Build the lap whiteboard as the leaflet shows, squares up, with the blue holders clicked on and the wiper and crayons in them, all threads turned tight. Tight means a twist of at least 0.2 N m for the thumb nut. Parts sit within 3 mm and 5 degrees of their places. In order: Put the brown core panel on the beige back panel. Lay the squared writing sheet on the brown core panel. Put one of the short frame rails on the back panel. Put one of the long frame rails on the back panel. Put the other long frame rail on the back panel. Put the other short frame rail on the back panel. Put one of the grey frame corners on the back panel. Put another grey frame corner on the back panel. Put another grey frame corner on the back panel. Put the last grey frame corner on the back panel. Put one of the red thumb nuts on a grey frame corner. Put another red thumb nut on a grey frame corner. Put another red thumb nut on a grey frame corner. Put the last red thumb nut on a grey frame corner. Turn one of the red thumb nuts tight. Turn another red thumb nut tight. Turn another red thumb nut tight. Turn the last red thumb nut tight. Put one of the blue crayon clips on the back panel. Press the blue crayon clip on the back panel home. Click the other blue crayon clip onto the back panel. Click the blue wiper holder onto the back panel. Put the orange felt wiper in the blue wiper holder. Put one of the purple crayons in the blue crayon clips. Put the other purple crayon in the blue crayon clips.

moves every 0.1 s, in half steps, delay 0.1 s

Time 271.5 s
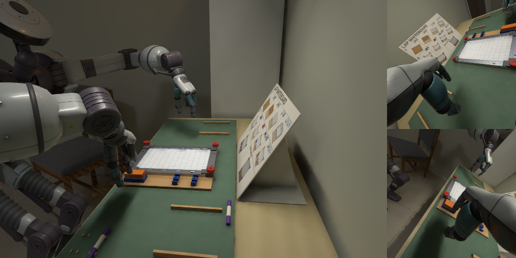C519 R447590411502600500516499599034t521520653i521596655m509554592e350528328 L488582539499600500433500574049t521489653i522394655m509446592e401529649

R488498374500500502500t500489500i500511500e441510486
R490500370t500489500i500511500e446510489
R489502368t500489500i500511500e452510491
R491510378t500488500i500511500
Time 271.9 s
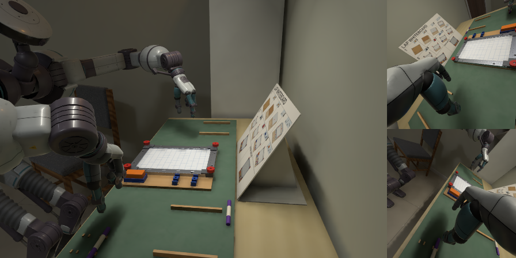C519 R444590385501600501516499599055t521506653i521610655m509554592e338531326 L487582539499600500433500574049t521489653i522394655m509446592e401529649

R491526394t500488500i500511500
R494536426t500490500i500509500
R497538464
R501526492
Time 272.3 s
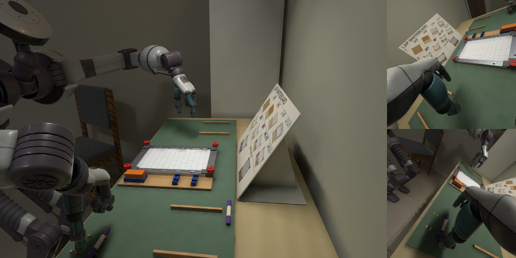C519 R443596369501600501516499599075t521493653i521623655m509554592e334533325 L487582539499600500433500574049t521489653i522394655m509446592e401529649

R502514500
R500506500
hold
hold
